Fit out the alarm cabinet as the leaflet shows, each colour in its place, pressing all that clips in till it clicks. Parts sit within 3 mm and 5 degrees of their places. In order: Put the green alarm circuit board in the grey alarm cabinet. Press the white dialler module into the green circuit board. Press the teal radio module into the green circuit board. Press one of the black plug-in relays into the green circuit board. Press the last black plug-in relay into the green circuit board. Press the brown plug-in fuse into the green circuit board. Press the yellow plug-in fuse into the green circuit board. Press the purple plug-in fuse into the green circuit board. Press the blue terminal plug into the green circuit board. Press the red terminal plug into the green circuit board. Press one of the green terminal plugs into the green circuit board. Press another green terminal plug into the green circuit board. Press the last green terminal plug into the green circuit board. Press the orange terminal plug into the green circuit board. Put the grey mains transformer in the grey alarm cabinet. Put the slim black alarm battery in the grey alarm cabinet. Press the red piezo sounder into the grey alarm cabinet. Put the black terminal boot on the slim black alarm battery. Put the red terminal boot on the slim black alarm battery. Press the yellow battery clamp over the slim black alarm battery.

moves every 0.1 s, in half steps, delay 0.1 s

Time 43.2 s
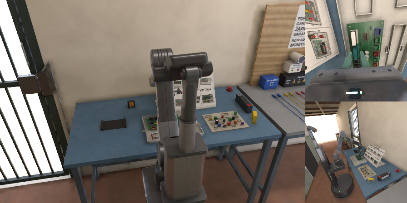C532 R517722571498600500516500401024e510603501

R613494476500508498500
R617496475500508498500
R617496475500508498500
R617498475500508498500
R619500476500510498500
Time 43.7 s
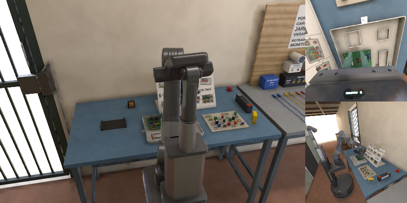C532 R547721565499600501508501400024e522601499

R619500476498510498500
R617500477498508498500
R613500476500508498500
R605504477500508498500
R596508479500508498500
